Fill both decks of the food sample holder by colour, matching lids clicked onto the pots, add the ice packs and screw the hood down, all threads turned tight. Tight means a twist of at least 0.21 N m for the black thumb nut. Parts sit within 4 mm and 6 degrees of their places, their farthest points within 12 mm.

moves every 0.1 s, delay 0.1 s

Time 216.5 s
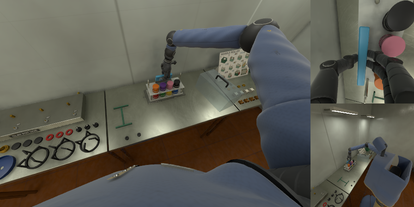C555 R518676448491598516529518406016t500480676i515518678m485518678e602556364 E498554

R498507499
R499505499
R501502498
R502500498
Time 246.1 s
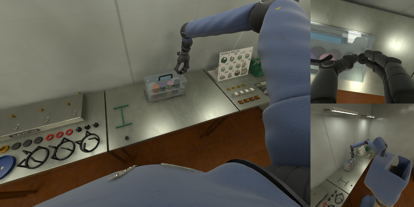C555 R556670456500600500590500543016t500479676i515514677m485520678e600537364 E498554

R500499499500522500500
R500499499500544500500i500492497m500487496
R501499499500552500500
R501499498500553500500
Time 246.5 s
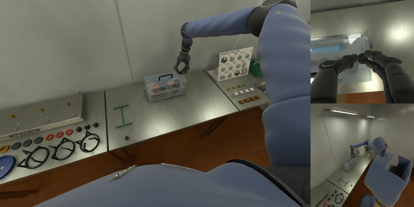C555 R557670456500600500600500503016t500479676i515514677m485520678e601540364 E498554

R500499497500552500500
R500499497500552500500
R500499497500551500500
R499498496500550500500
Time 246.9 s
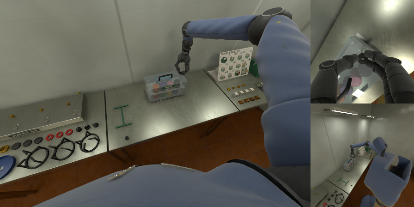C555 R557670456500600500579500439016t500478676i515514677m485520678e605548363 E498554

R499499496500550500500
R499499496500551500500e500516502
R498499496500550500500e498513501
R498499496500550500500
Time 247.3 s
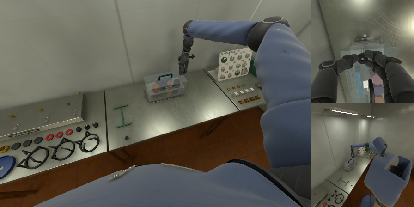C555 R557670455500600500516500401016t500478676i515514677m485519678e608554362 E498554

R498499496500550500500
R497499496500550500500
R497499496500550500500
R497499497500548500500
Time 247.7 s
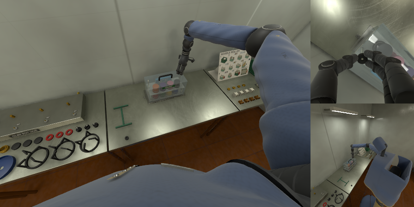C555 R557670454500600501436500423016t500477676i515513677m485519678e610560361 E498554

R497499497500548500500
R496499497500548500500
R496499498500548500500e493511502
R496499498500548500500e492510503
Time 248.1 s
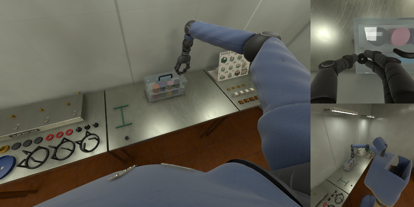C555 R557670454500600501401500485016t500477676i515513677m485519678e610566361 E498554

R496499498500548500500e493511502
R497499498500548500500e493508503
R497499499500548500500
R497499499500548500500e492503503
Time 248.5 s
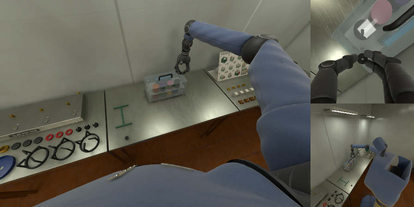C555 R556670454500600501416500554016t500477676i515513677m485519678e610568361 E498554

R497499499500548501500e493499504
R497499499500548500500
R498498499500548500500e493503503
R498499500500548500500e493502502
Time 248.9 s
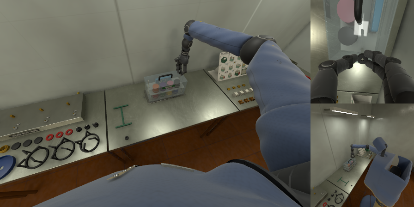C555 R556670455500600500473500596016t500478676i515513677m485519678e609569361 E498554

R498499500500548500500e493502502
R498499499500548500500i500494498m500489496e494501502
R499498499500536500500t500506498i500497499m500494498
R499498499500516500500t500499500i500499500m500499500e495497502
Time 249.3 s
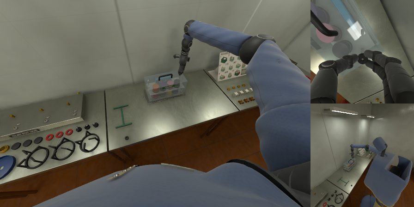C555 R556670455500600500542500591016t500478676i515514677m485520678e608569362 E498554

R499498499t500498500i500501500m500501500
Rt500497500i500503500m500502500
Rt500497500i500504500m500504500
Rt500493500i500513500m500508500
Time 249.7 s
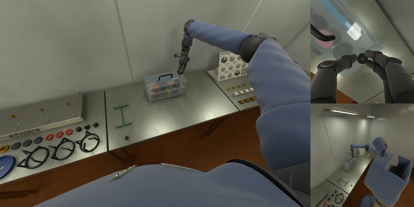C555 R556670455500600500549500587022t500475676i515516677m485522678e608567362 E498554

R499498498t500495500i500513500
Rt500498500i500509500
R499497498m500501499e496495501
R499497498500488500500e494486504
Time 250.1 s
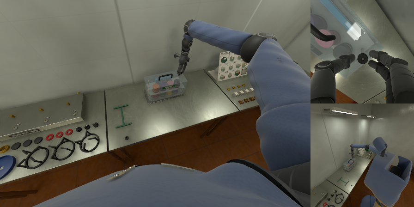C555 R556670455500600500548500587036t500470676i515528678m485529678e608567362 E498554

R500497497500469500500m500499500
R501497496500456500500
R501498497501452500500e498488502
R501498498501451500500
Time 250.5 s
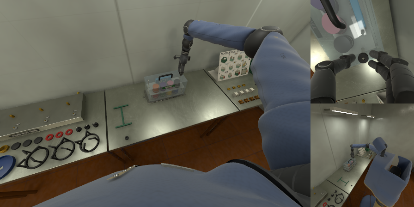C555 R557670454500600500502500600036t500470676i515528678m485528678e609561362 E498554

R500498499500451500500
R499499499500451500500
R499498499500451500500m500501500
R500498499500451500500e492489503
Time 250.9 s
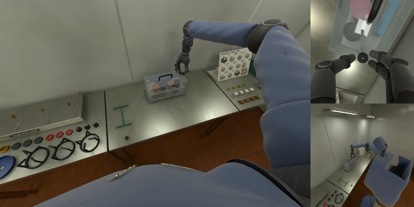C555 R557670454500600500434500575035t500470676i515528678m485528678e609556362 E498554

R500498500500451500500
R499498500500450500500
R499498499500449500500e488488504
R499497500500452500500
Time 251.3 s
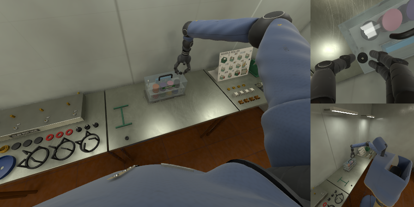C555 R557670455500600500402500519036t500470676i515528678m485529678e607550363 E498554

R499498500500456500500
R499499499500458500500
R498499499501456500500
R498497499501452500500
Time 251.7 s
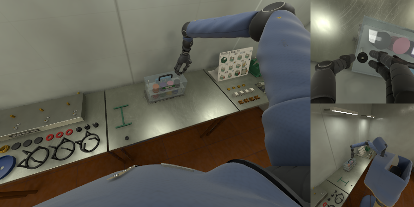C555 R557670455500600500416499445036t500470676i515528678m485529678e604544363 E498554

R498498499500449500500
R498498500500447500500
R497498499500447500500
R498498498500447500500
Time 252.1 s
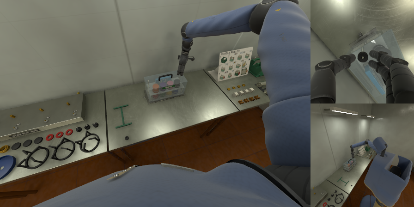C555 R557670455500600499478499402036t500470676i515528678m485529678e600538364 E498554

R498498498501447500500e483485503
R498498498501445500500
R498497498500444500500
R497498498500447500500
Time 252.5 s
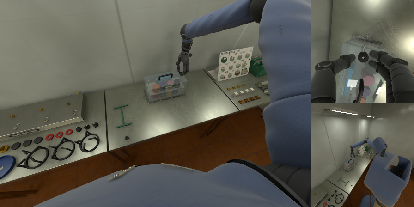C555 R556670455500600500557500418036t500470676i515528678m485529678e595529364 E498554

R498499498500451500500
R499498498500453500500t500501500m500499500e491498502
R499498497500454500500t500505499i500497500m500496499e498503501
R499499498500453501500t500504500i500496500m500495500e499505501
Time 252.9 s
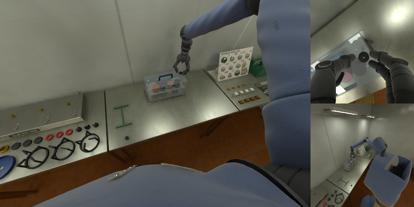C555 R556670455500600500598499478035t500471676i515528678m485529678e590523365 E498554

R499499498500453500500e498508502
R499498498500453500500t500503500m500498500e498507502
R499498497500462500500t500501500m500498500e499507502
R499499498500480500500t500504500i500496500m500495500
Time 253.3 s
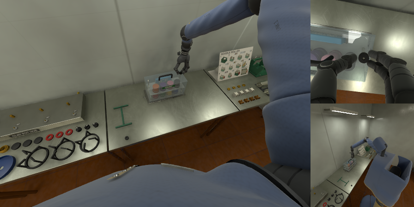C555 R556670454500600500589500546027t500475676i515525677m485524678e590523364 E498554

Rm500500501e502512502
R499498499t500504501i500496501m500501500
Rt500504500i500501500e503513502
Rt500501500i500499500m500498499e503514502
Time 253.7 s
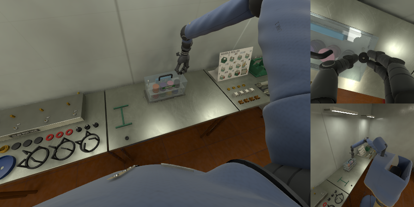C555 R556670454500600500584500555022t500478676i515522678m485524679e591524365 E498554

R499500499500509500500t500505498i500495498m500492498e508519501
R499499499500528500500t500509496i500491497m500489497
R499499499500543500500t500511495i500490496m500487496
R499499499500549499500t500512495i500490497
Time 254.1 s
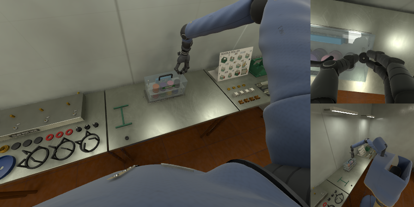C555 R556670455500600500596500530018t500481676i515520677m485522678e596530364 E498554

R499498499500552499500
R499498499500553500500
R499498498500554500500
R500498498500553500500
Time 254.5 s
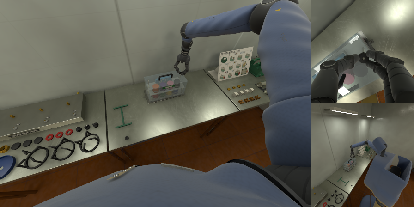C555 R556670455500600500589500454017t500481676i515520677m485521677e601538364 E498554

R500499498500552500500
R499498498500551500500e501519501
R499498497500548500500
R499499497500544500500e497514502
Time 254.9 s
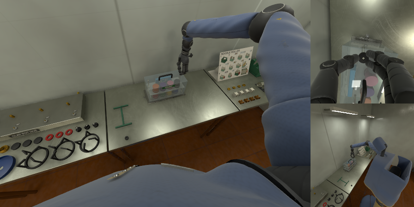C555 R557670455500600500531500405017t500480676i515519677m485520677e604545363 E498554

R499499497500543500500t500513495i500492497m500492498
R498499497500547500500
R498499497500550500500
R498499497499550500500
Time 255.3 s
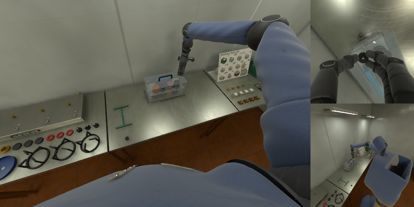C555 R557673455500600501463500407017t500480676i515518677m485519677e607553363 E498554

R498498497499549500500
R498499497500549500500
R498499497500549500500e497512502
R498499497500549500500
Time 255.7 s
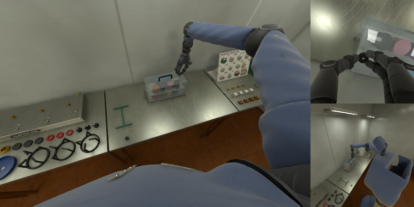C555 R557672455499600500410500457017t500480676i515518677m485519678e608560362 E498554

R497498497500549499500
R497499497500549500500
R497499497500549500500
R497499497500549500500
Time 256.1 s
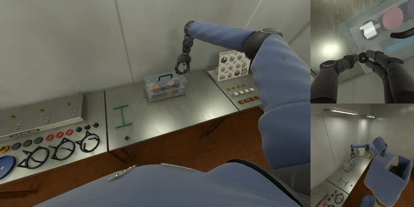C555 R558671455500600501404500530017t500480676i515519677m485520678e610563361 E498554

R497499498500549500500
R497499498500549500500e493509503
R497499498500549500500
R497499498500548500500
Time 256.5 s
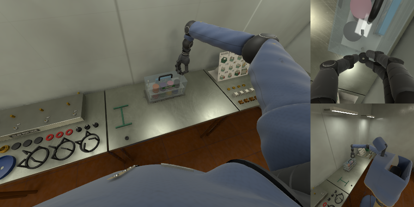C555 R557671454500600500449500586017t500480676i515519677m485520678e610567361 E498554

R497499498500548500500e493505503
R497499499500547500500
R497499499500547500500e493500503
R498499499500543500500t500509496i500495498m500495498
